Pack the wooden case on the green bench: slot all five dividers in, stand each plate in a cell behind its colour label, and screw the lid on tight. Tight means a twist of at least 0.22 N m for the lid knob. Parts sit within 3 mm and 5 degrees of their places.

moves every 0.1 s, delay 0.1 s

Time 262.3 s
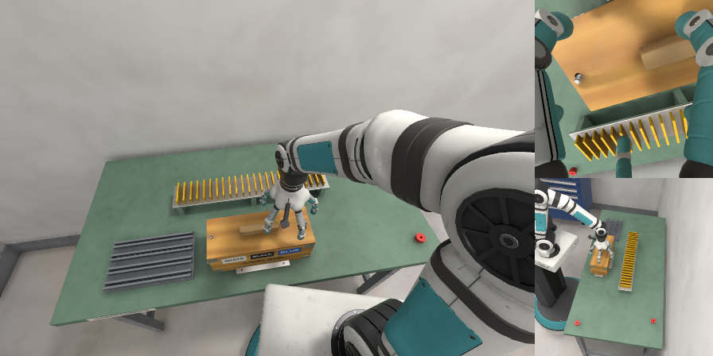C553 R519659340499600499453501588140t500423647i574476647m546563647r454563647l426475647e547531267

R552512512501481499500t500505500i490503500m494491500r507491500l510504500
R552512510501481499500t500505500i490503500m494491500r507491500l510503500
R553512507500481499500t500506500i490503500m493491500r507491500l511503500
R554512505500481499500t500507500i490504500m493491500r506491500l511503500
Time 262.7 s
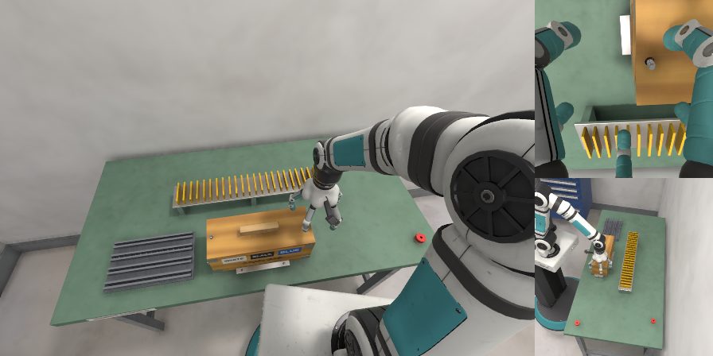C553 R539664345500600499433501574121t500429647i564479647m540554647r461554647l436480647e550532272

R554512503501481500500t500508500i489504500m493491500r506491500l511503500
R553512500501481500500t500509500i489504500m493491500r507490500l511504500
R553512497501481499500t500509500i489503500m493491500r507490500l511504500
R554512495501481499500t500509500i489503500m493491500r507490500l511504500
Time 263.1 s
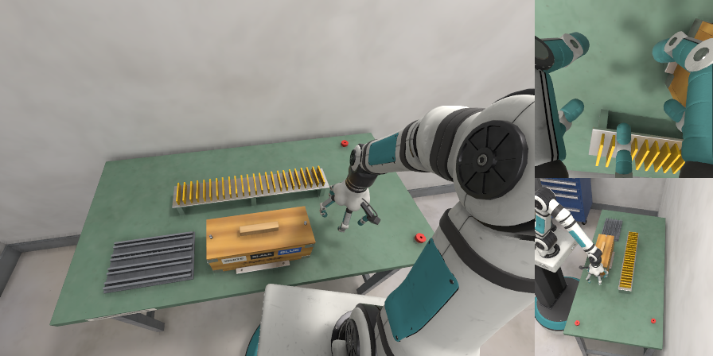C553 R562670346499600499414499551098t500438647i552483647m532544647r468544647l449483647e555533277

R554512495500481499500t500509500i489504500m493490500r507491500l511504500
R553512495500481499500t500509500i489504500m493490500r507491500l511504500
R553512495501481499500t500510500i488504500m493490500r507490500l512504500
R553512494501481499500t500511500i488504500m493491500r507491500l511503500
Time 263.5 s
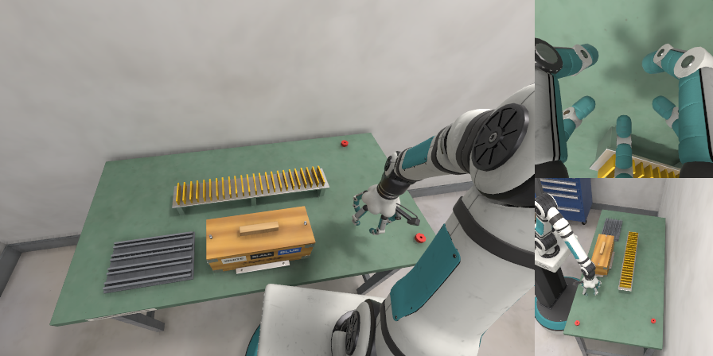C553 R587676345499600500402499521069t500451647i538488647m523531647r477531647l463488647e562535283

R553512494500481499500t500511500i494502500m496495500r503495500l506502500
R553512494500481499500t500511499i495502499m497496499r503496499l504501499
R553512494500481499500t500511499
R553512494501481499500t500502499i494502498m497495498r504495498l506502498
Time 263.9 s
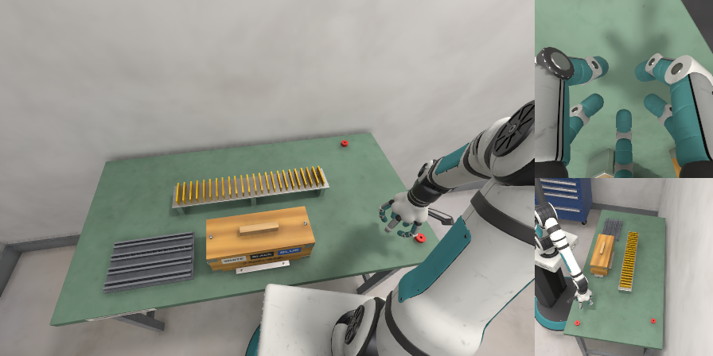C553 R607681343499600500400499496050t500463647i530491647m518525647r482525647l471491647e573540288

R553512494501481499500t500506497i487504495m493490495r507490495l513504495
R553512494500481498500t500501500i500499500m501500500r500500501l500500501
R544512495500484498500t500502501
R528513497500489499500t500500502i507498503m504505503
